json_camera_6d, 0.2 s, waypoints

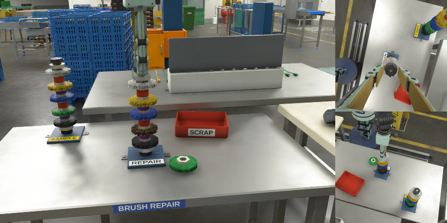R -79 -143 932, 2 94 35, -19 -34 92, 54. Camera 505, -2 -94 -35
{"arm": {"position": [-0.079, -0.143, 0.932], "rotation": [-0.982, 0.083, -0.171, -0.189, -0.341, 0.921], "gripper": 0.054}}

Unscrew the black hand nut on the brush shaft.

{"arm": {"position": [-0.079, -0.143, 0.932], "rotation": [-0.711, -0.234, 0.663, 0.703, -0.265, 0.660], "gripper": 0.054}}
